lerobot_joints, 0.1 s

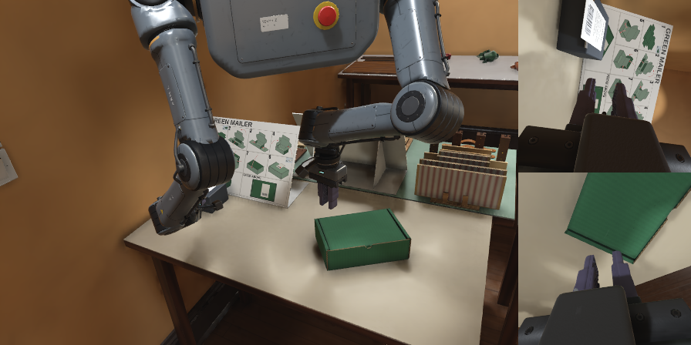R joints -51 -5 -35 118 64 -57 16, 73 -99 958, 0 0 -100, -82 -57 0, 21. L joints -35 -10 31 85 -48 17 60, 271 268 930, 92 -22 -31, 26 -22 94, 25. Torso joints 691. Base. Camera -797 162 1565, 87 -8 -48, -15 -98 -11
{"right_j1.pos": -51.5, "right_j2.pos": -5.2, "right_j3.pos": -34.7, "right_j4.pos": 118.4, "right_j5.pos": 63.7, "right_j6.pos": -56.9, "right_j7.pos": 15.9, "right_grip.pos": 23, "left_j1.pos": -35.1, "left_j2.pos": -9.5, "left_j3.pos": 30.7, "left_j4.pos": 84.6, "left_j5.pos": -47.7, "left_j6.pos": 17.3, "left_j7.pos": 59.5, "left_grip.pos": 26, "t1.pos": 691.4, "forward.pos": 0.0, "left.pos": 0.0, "turn_left.pos": 0.0}

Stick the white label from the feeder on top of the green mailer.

{"right_j1.pos": -51.6, "right_j2.pos": -5.1, "right_j3.pos": -34.7, "right_j4.pos": 118.4, "right_j5.pos": 63.8, "right_j6.pos": -56.9, "right_j7.pos": 15.9, "right_grip.pos": 23, "left_j1.pos": -35.1, "left_j2.pos": -9.6, "left_j3.pos": 30.7, "left_j4.pos": 84.7, "left_j5.pos": -47.6, "left_j6.pos": 17.2, "left_j7.pos": 59.5, "left_grip.pos": 26, "t1.pos": 691.4, "forward.pos": 27.7, "left.pos": 34.9, "turn_left.pos": 0.5}
